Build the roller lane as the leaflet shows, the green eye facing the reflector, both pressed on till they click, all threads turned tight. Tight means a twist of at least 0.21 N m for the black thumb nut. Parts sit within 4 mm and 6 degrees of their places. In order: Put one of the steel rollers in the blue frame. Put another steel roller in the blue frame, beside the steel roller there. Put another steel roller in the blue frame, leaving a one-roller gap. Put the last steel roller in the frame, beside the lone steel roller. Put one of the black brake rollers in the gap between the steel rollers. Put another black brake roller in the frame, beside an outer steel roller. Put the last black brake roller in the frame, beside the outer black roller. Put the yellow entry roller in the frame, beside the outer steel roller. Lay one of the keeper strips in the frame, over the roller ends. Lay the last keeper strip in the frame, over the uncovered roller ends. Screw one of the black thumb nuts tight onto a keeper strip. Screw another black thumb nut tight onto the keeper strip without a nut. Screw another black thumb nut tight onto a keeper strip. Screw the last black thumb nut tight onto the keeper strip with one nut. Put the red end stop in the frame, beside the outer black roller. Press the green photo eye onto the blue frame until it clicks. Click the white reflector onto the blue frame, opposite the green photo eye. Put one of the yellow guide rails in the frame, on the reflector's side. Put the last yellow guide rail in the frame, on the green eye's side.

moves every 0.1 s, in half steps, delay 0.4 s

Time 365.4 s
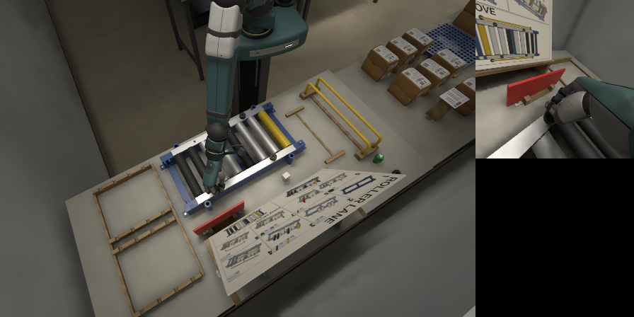C564 R477704320525595482436502423000t529554616i522556622m503553619e492579398

hold
R507502514t491494505i500504504m500501501
R505502515t488465511i500517504m499514502
R504504513m500512499
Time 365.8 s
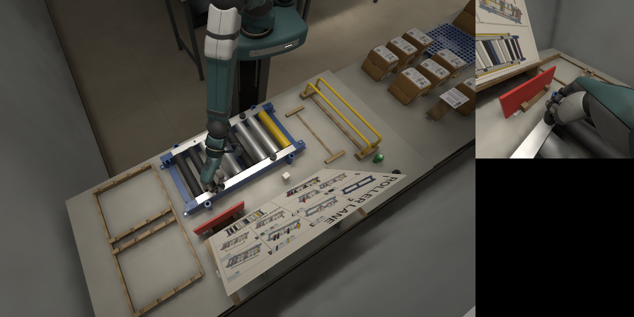C564 R476704320531591472427503432000t530556614i522555622m503553619e492580398

Rt484464507m500512497
Rt476465503m499515501
Rt470472499m499509503
Rt483482498m499503504
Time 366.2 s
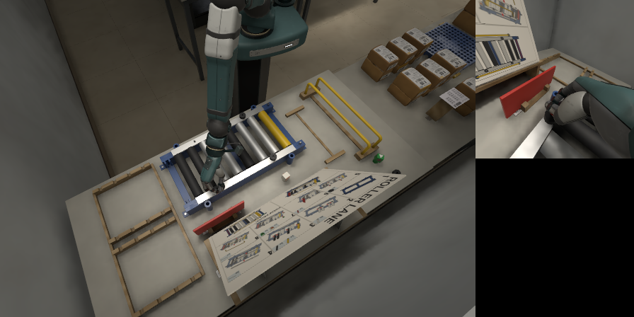C564 R477703321531591471427503432001t529548618i522565625m503562620e492579398

Rt504496501m501498504
Rt513503502m501496504
Rt515504502m501495504
Rt507503501m500497503
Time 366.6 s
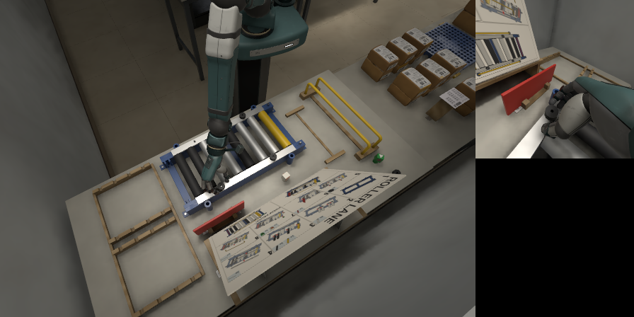C564 R477705322531591472427504432046t507513623i522572626m502575621e492579398

Rt500501501m499499502
Rm498502499
Rm497504497
Rm496507496
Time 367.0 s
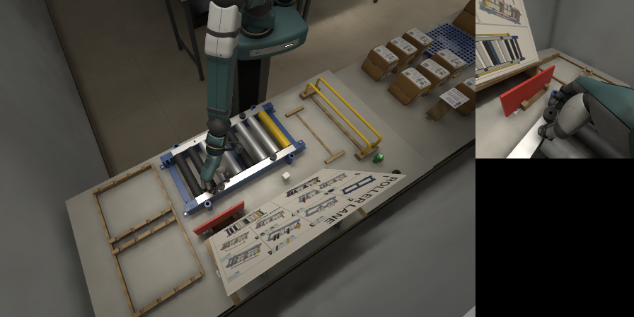C564 R476704322530591471427503432045t520512625i522572626m504571625e492579398

Rm497507496
R503504501501498502500m498507498
R504500498506488508500m501504502
R503496496515474517500m504498505
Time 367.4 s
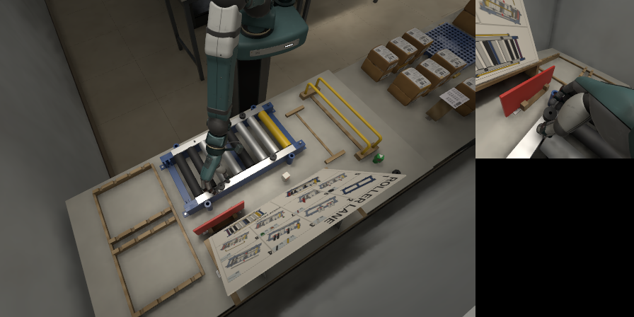C564 R477704322530591472427503432045t518513626i522572626m502573622e492579398

R504496494521460525500m506489504
R505496493522452531500m505489504
R507498492521446534500m500495501
R509498496518442536500m498502500
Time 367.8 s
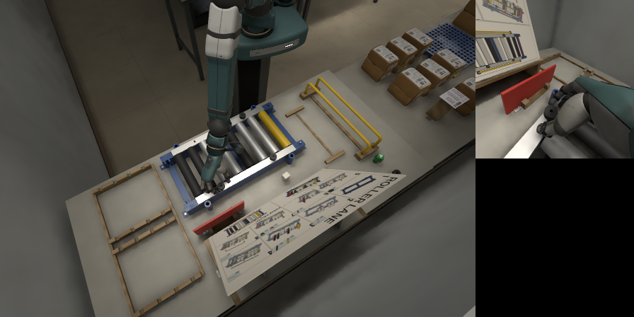C564 R477705322528593476431503428048t518513626i522572626m501579621e492579398

R508500498514442538500t497500500m497504499
R507500501510442538500t493498500
R508502503505444538500t489496500m499502499
R509504505503444538500t490495500
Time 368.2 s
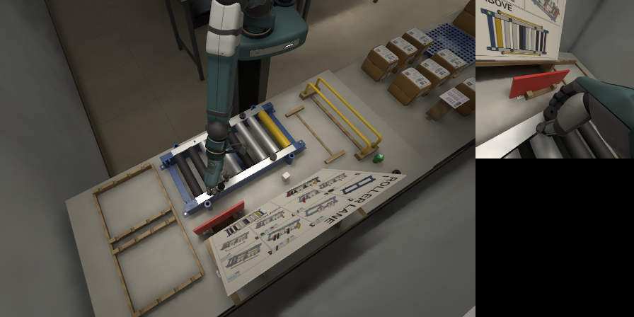C564 R477704321511599498459503409041t522515626i522572626m505569625e494579398

R509506505501454533500
R505502502497466526500t502498500m501500501
R503500501498480514500t506498500
Rt506499500
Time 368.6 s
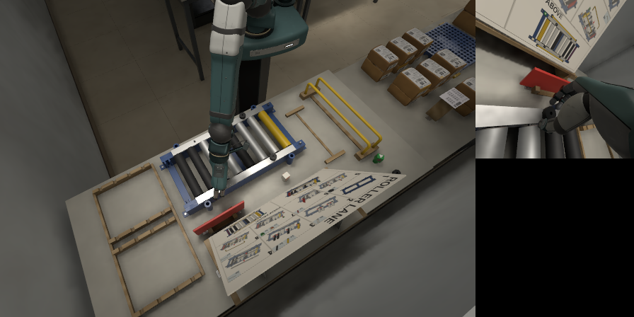C564 R478704321483598503498503400041t515517626i522572626m503573624e496578397

R502500499
Rt502500500
hold
hold
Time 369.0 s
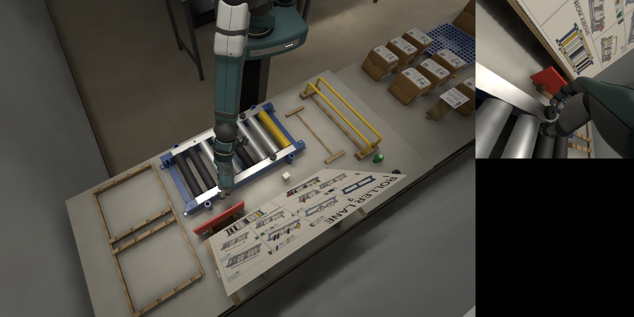C564 R478704322467594497519504402044t516514626i522572626m504573625e497578397

Rt499515500i500487500m500487501
Rt501533496i499477493m501478491
Rt503541489i499477492m501478490
Rt505542481i499478490m501480487
Rt505543480i498478490m501481487
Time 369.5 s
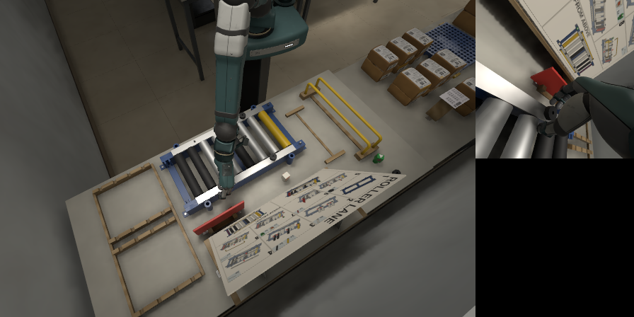C564 R478704322467595497519504402043t519514626i522572626m504572625e497578397

Rm501481487
Rm502481487
hold
Rt507542480
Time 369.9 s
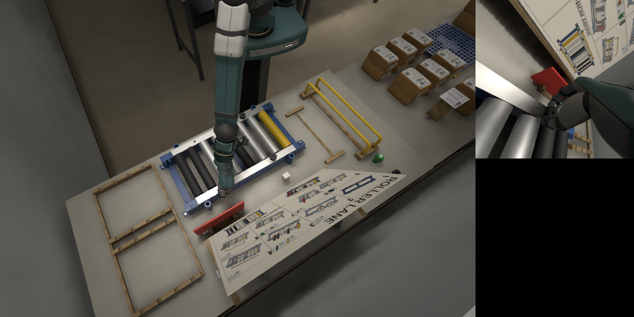C564 R478704322467595498519504402017t518528626i524562624m504559621e497578397

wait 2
R498496501498510492500
R496496500499522485500
R496496500500532478500
R494498501500538473500
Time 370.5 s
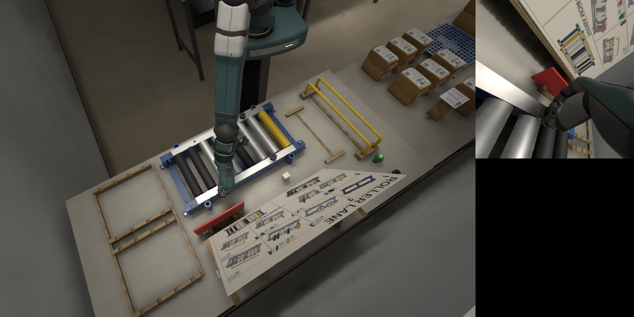C564 R478705321467595498520505402018t517528626i518562624m504559621e497578397

R491498500497542472500
R490498503497544470500
R489498505495544471500
R489500505493546472500
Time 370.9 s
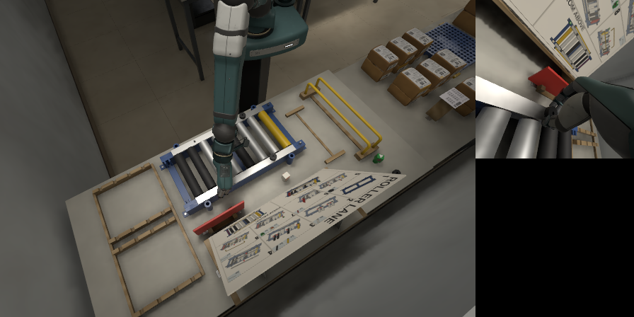C564 R478704321479598503505504400018t518527626i518561624m504559621e496579397

R487500506490546471500
R487500509488546472500
R487502509487546473500
R487502511486544471500
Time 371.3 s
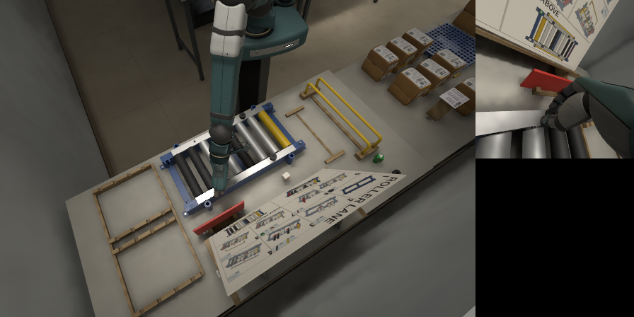C564 R479704321499600503476503403017t518528625i518559623m504561620e495579397

R487502513484544472500
R487504518483540475500
R491504522485532478500t499521487
R497504521489524483500
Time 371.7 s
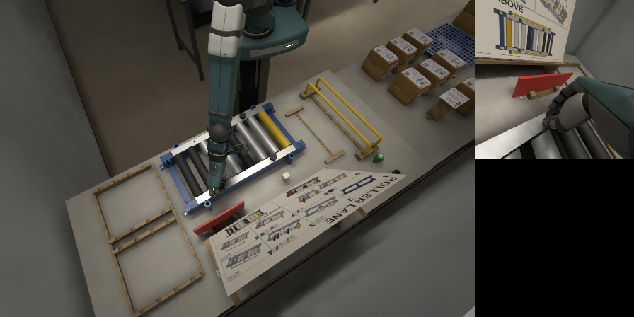C564 R479705321518598492449502414017t515527625i518558623m504561620e494579398

R500502518496514491500
R502502517m501485490
hold
hold
